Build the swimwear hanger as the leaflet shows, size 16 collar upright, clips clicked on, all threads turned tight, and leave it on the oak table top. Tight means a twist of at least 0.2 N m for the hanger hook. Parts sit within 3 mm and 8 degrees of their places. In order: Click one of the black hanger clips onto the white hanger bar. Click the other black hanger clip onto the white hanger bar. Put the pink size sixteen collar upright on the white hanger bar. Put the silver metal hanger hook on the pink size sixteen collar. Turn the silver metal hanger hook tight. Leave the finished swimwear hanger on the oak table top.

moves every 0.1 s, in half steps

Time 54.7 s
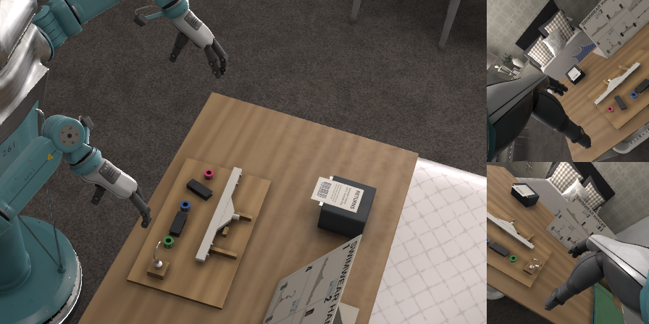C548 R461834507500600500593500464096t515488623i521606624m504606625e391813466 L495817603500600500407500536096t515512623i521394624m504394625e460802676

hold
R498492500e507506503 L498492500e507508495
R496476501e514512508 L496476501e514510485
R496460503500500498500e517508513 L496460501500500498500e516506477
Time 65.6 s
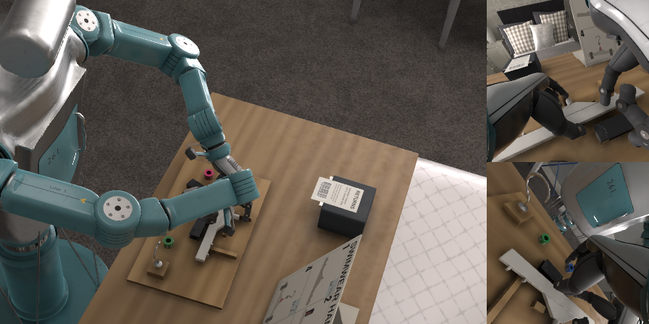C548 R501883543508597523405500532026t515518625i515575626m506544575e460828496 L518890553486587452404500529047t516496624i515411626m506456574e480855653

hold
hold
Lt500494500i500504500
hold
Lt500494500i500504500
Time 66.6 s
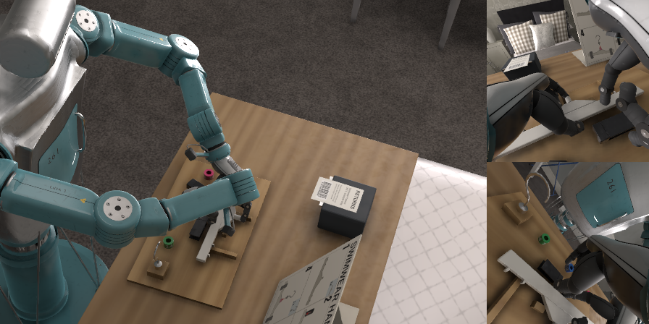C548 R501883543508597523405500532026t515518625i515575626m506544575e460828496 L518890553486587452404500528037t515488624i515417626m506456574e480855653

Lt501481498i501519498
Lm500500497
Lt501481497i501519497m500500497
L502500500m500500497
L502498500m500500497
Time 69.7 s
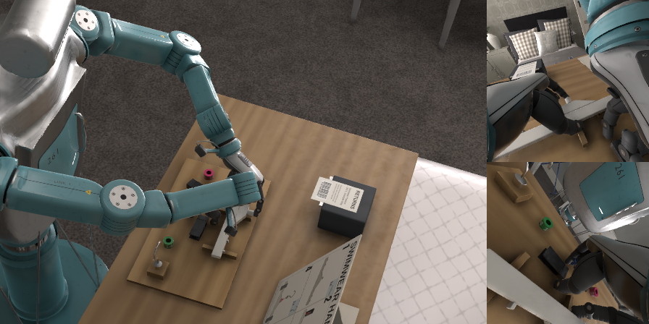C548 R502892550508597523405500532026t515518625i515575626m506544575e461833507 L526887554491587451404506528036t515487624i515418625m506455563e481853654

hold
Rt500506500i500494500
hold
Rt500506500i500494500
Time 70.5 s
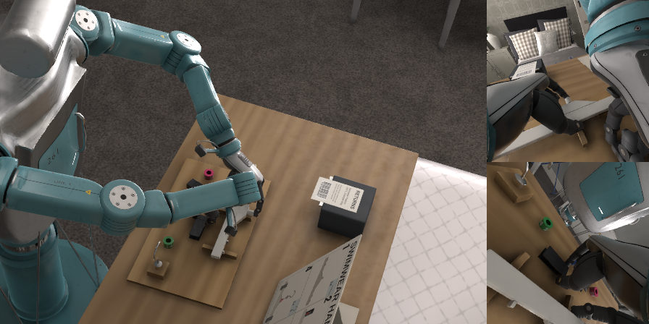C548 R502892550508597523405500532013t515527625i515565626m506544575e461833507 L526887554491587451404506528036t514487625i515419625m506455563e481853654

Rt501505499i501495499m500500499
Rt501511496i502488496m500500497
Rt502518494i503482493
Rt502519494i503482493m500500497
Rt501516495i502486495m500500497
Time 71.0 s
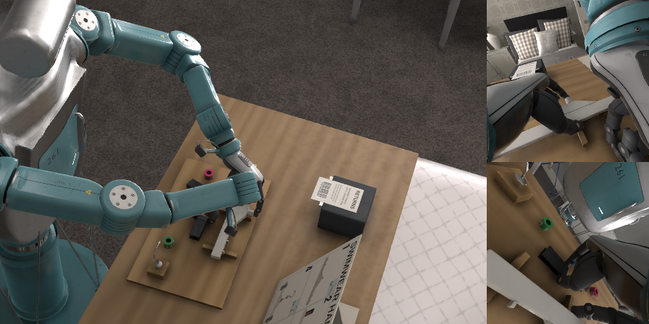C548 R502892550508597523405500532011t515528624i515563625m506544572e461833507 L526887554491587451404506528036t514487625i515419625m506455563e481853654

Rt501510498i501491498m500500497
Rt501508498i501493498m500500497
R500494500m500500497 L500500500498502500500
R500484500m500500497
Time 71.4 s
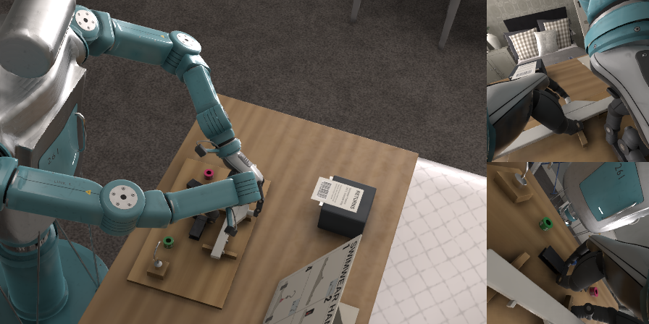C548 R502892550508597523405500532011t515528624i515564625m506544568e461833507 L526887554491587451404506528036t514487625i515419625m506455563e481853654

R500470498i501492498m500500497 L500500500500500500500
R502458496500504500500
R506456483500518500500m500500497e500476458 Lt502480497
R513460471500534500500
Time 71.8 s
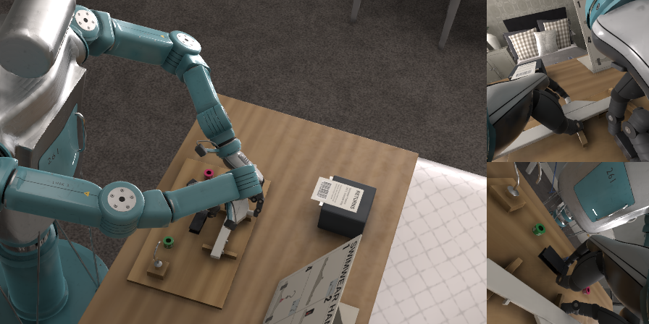C548 R503884549509597522407500537011t515528624i515564625m506544564e461829502 L526887554491586451404506528036t514487625i515419625m506455563e481853654

R519470452502552500500
R526478441502564500500
R529484435502570500500t500509498i501491497m500501500 L498500498
R529488435500572500500t500508498i501491498e465496413 L495498494
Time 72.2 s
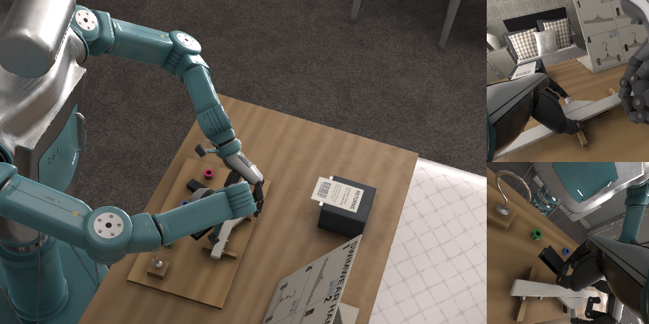C548 R507879539517597518427500568011t515528624i515564625m506544563e456828484 L526887554491586451404506528036t515487625i515419625m506455563e481853654

R529494433500574502500e462494420 L482496482
R529498433502574500500e460496426 L466494465498500502500
R529504433502574500500e457498432 L453500451
R529508435502572500500t501509498 L448506445498500502500
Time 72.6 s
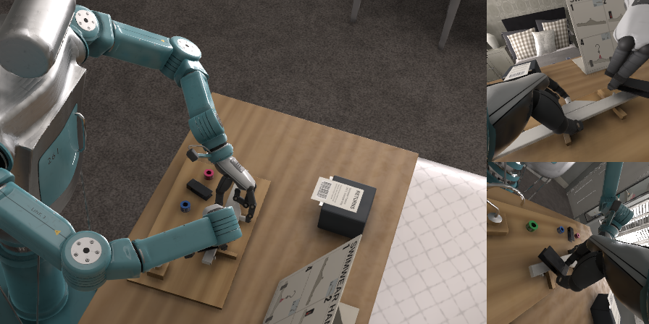C548 R515879522524597506478500598012t515528624i515564626m507545563e448827468 L520887547490586450404505528036t515487625i515419625m506455563e481855649

R530512439500568500500t501508498 L459512458498500502500
R526518445500562500500t501510498i502490497 L475516474
R520524460500548500500t501508498i502491497 L489516489
R513532472500530500500 L498510496
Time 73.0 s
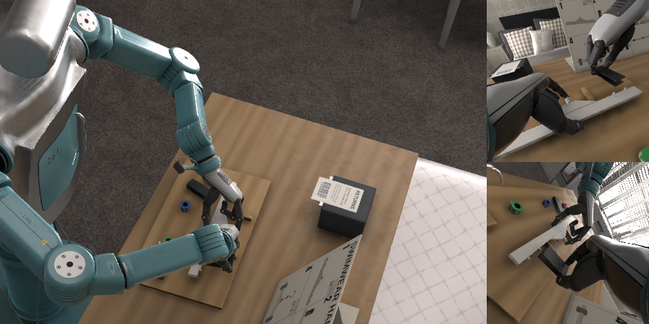C548 R520882511524597495522500598012t515527624i516564625m507545563e442828461 L514889541489585449404505528036t515487625i515419625m506455563e480859644

R507536487500514500500i501492498 L500504500
R502534496e498510500
R500526500
R500516500
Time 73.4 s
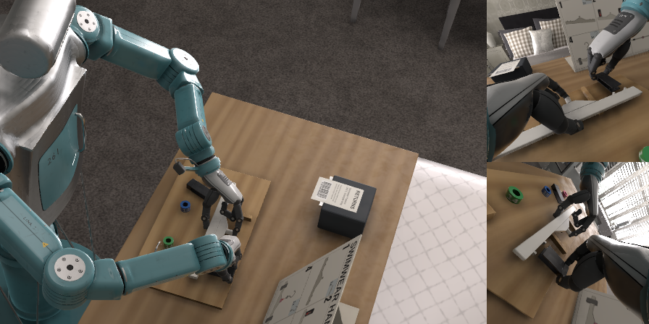C548 R521889509523597494528500596012t515528624i516564625m507545563e442830461 L514890541489585449404505528035t515487625i515418625m506455563e480860644

hold
R500502500
hold
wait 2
R496498500502502500500
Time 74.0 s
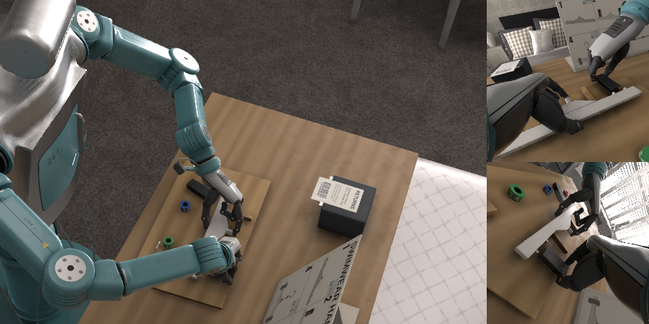C548 R521890509523597494528499596012t515528624i516564625m507545563e442831461 L514890541489585449404505528035t515487625i515418625m506455563e480860644

R494498501504504500500
R490498499
R488498501502502500500
R486500503
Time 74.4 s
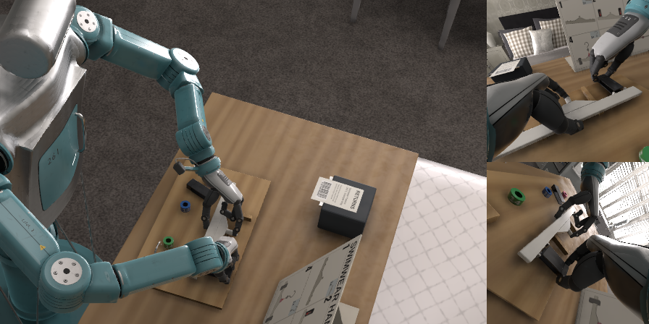C548 R519889509524597495530497595012t515528624i516564625m507545563e440831459 L514890541489585449404505528035t515487625i515418625m506455563e480860644

R486500503
R488500503
R490500503
hold
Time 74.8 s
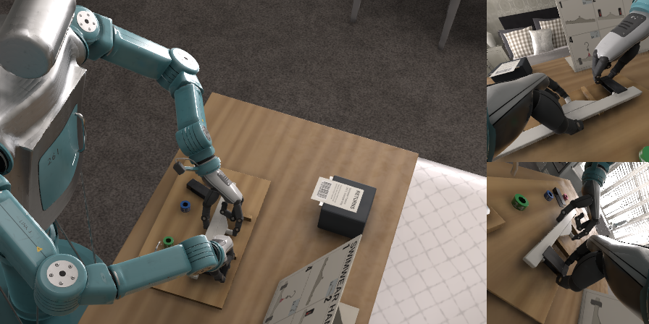C548 R517889510524597495530497595012t515528624i516564625m507545563e438830457 L514890541489585449404505528035t515487625i515418625m506455563e480860644

L500500500
hold
hold
R494500503
R486500505
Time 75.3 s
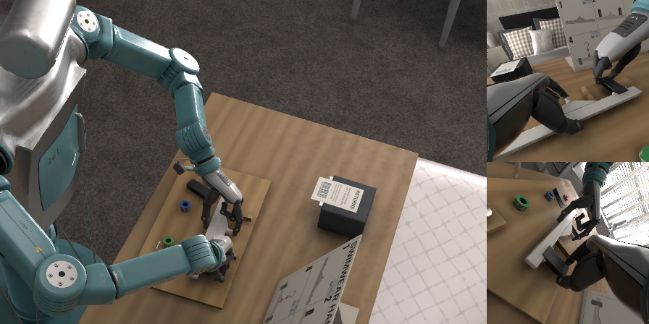C548 R516889510523597495530497595012t515528624i516564625m507545563e438830457 L514890541489585449404505528035t515487625i515418625m506455563e480860644

R477502506
R471502509
R469502509498498500500
R471500509
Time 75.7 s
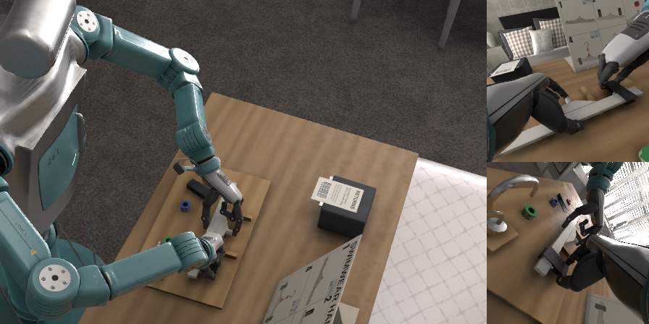C548 R511890512524597495530498595012t515528624i516564625m507545563e435830454 L514890541489585449404504528035t515487625i515418625m506455563e480860644

R477502508
R483502506
R486502503e493492495
R490500503
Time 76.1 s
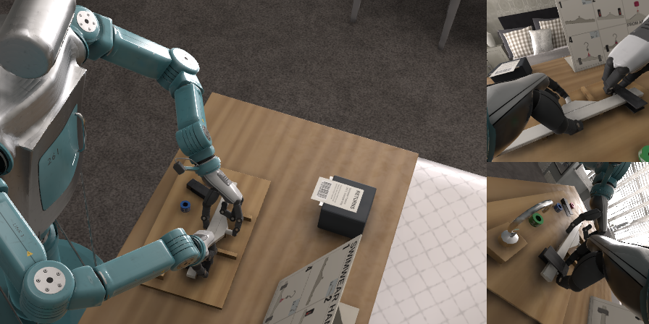C548 R507890513524597495529498596012t515528624i515564625m507545563e433829453 L514890541489585449404504528035t514487625i515418625m506455563e480859644

Rt502510498i501489497
Rt502508499i501491498
hold
Ri501492498
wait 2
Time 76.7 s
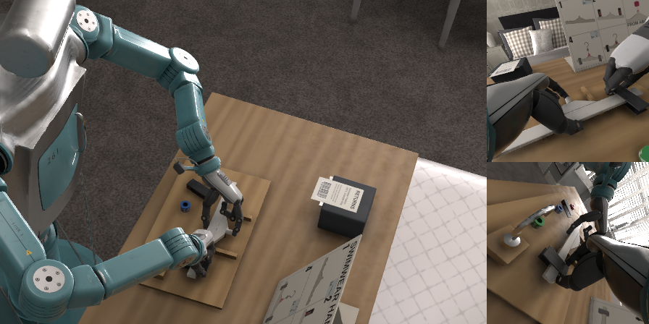C548 R506890513524597495529498596012t515527625i515564626m507545563e433828452 L514890541489585449404504528035t514487625i515418625m506455563e480859644

R500502500t501504499i501496499
Rt499500500i501500500
R500494500t500499500i500501500
R500486500500502500500t500498500i499501500
R500476498502512502500t501498500i500502500
R498470498504526504500t501497500i500503500
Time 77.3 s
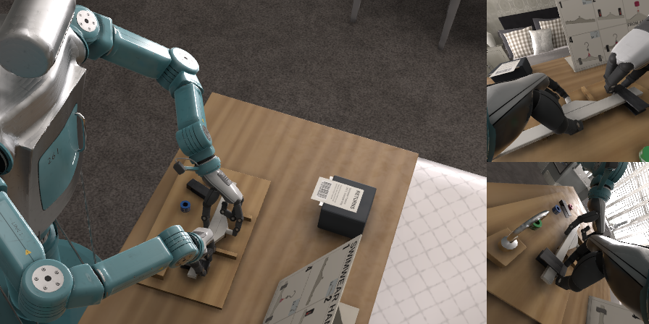C548 R506887513523597494533498595015t515525625i515566626m507545563e432827452 L514890541489585449404505528035t515487625i515418625m506455563e480859644

R498476498505548508500t500493500i500508500m500498503
R496486498507564511500t500488500i500513500m500498507
R496492496509572513500t500489500i500512500m500498507
R495496494511576513500m500500506
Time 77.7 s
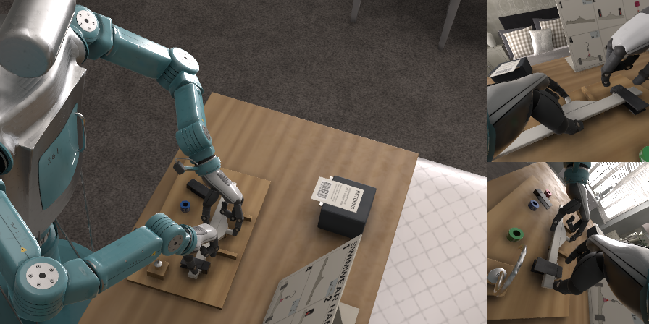C548 R505884512513599491568498573031t515515625i515578626m507543569e431823450 L514890541489585449404505528035t515487625i515418625m506455563e480859644

R495498494513578511500m500501505
R493504495515576509500e502514504
R493510495515572509500
R496512496513562507500
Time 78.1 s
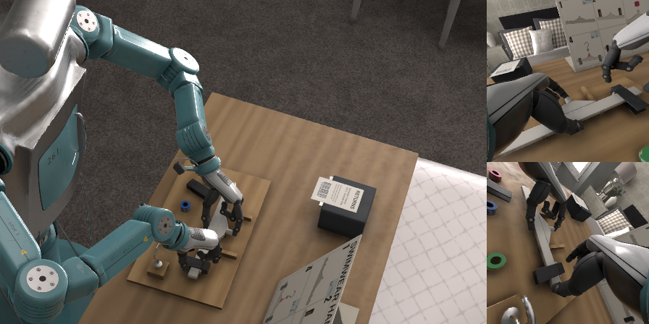C548 R503884511502600497596499527036t515512625i515581626m507544574e431826451 L514890541489585449404505528035t515487625i515418625m506455563e480859644

R498520496508542503500
R498526498504522502500
R498524500
R500518502500502500500
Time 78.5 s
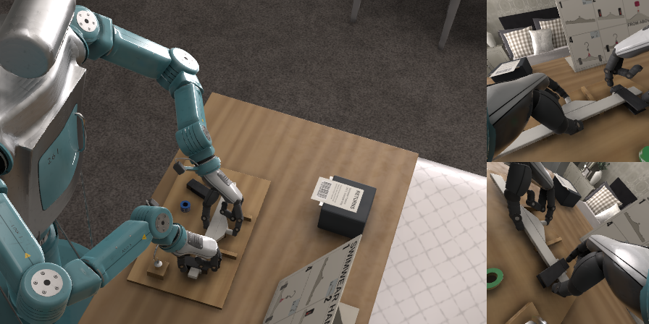C548 R502889511500600501600500507036t515512625i515581626m507544574e432830452 L514890541489585449404505528035t515487625i515418625m506455563e480859644

hold
hold
R500500498
hold
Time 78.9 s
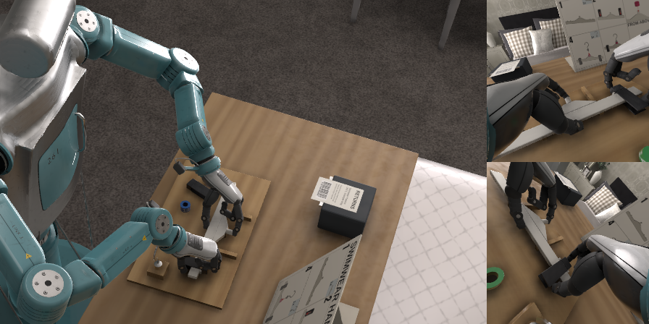C548 R503890511500600501600500507036t515512625i515581626m507544574e432831452 L514890541489585449404505528035t515487625i515418625m506455563e480859644

hold
Rt500506500i500495500
R500500500500502500500
Ri500495500
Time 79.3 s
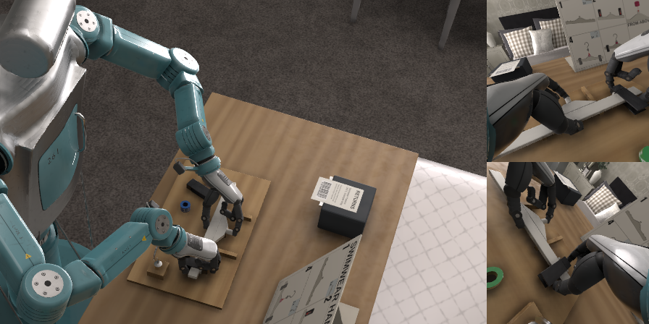C548 R503890511500600501600500506029t515516625i515577626m507544574e432831452 L514890541489585449404505528035t515487625i515418625m506455563e480859644

Rt500504500i500494500
Rt500504500i500494500
Rt500504500i500493500
Rt500503499i500495499
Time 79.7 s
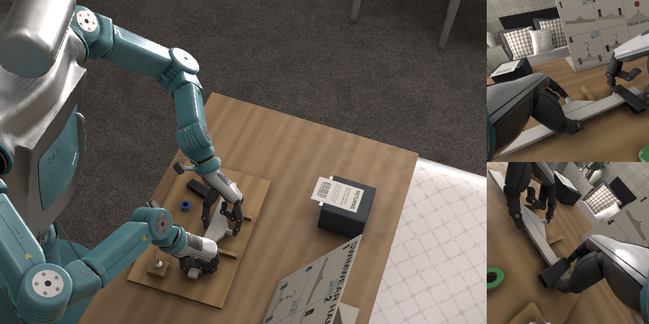C548 R503890511500600501600500506025t515518625i515573626m507544574e432831452 L514890541489585449404505528035t515487625i515418625m506455563e480859644

Rt500511498i501487497m500500498
Rt501521495i503479494m500500497
Rt502528492i504473491m500500497
Rm500500497
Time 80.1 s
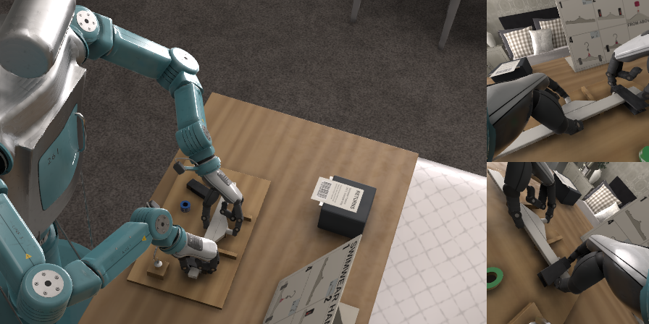C548 R503890511500600501600500506021t516521624i515570625m507544571e432831452 L514890541489585449404505528035t515487625i515418625m506455563e480859644

R500500502500498500500t501527492i505472491m500500497
Rm500500497
Ri504472491m500500497
Rt500527492m500500497
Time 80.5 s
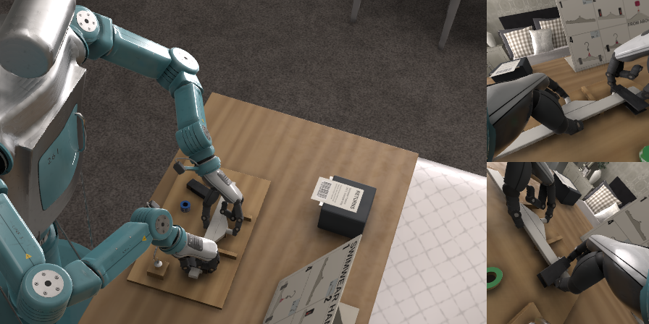C548 R503890511500600501600500506021t517521624i516571625m507544567e432831452 L514890541489585449404504528035t515487625i514419625m506455563e480859644

Rm500500497
Rm500500497
hold
Rm500501498
Rt500524493i503474492 Lt501490499i501509500
Rt500523494i503476493 Lt501500500i500501500
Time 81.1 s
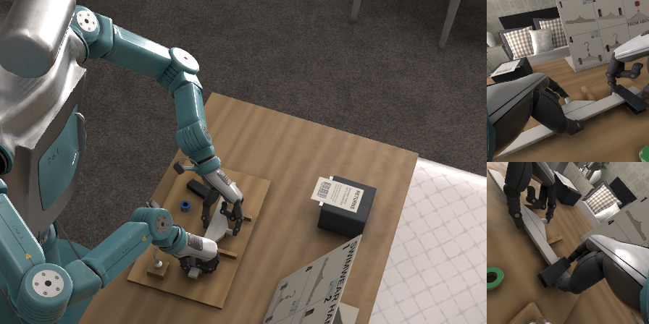C548 R503890511500600501600500506021t516521624i515571625m507545563e432831452 L514890541489585449404505528038t515489624i514417625m506455563e480859644

Rt500521494i503477493 Lt500501500i500499500
Rt500520495i503478494 Lt500501500i500499500
Ri503479494 Lt500501500i500498500
Rt500519495 L500498500t500502500i500497500
Rt500519496 L500492500t500507500i500494500m500501504
L500478502500498500500t500507500m500501506
